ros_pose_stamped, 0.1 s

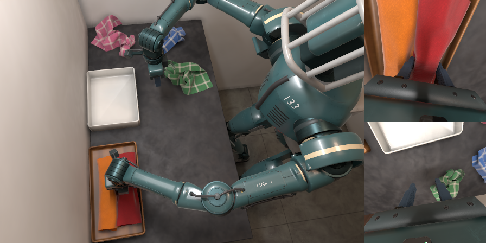R 460 -218 167, -7 -1 -100, 0 -100 1, 50. L 619 139 26, 2 0 -100, -100 0 -2, 54. Camera 511 372 1063, -12 -40 -91, -99 15 6
right_pose: {position: {x: 0.4604, y: -0.2183, z: 0.1672}, orientation: {x: 0.999, y: 0.002, z: -0.034, w: 0.004}}
right_gripper: {position: 0.0496}
left_pose: {position: {x: 0.6187, y: 0.1390, z: 0.0263}, orientation: {x: -0.708, y: 0.706, z: -0.005, w: 0.006}}
left_gripper: {position: 0.0541}

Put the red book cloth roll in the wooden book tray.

left_pose: {position: {x: 0.6189, y: 0.1390, z: 0.0260}, orientation: {x: -0.708, y: 0.706, z: -0.006, w: 0.006}}
left_gripper: {position: 0.0613}
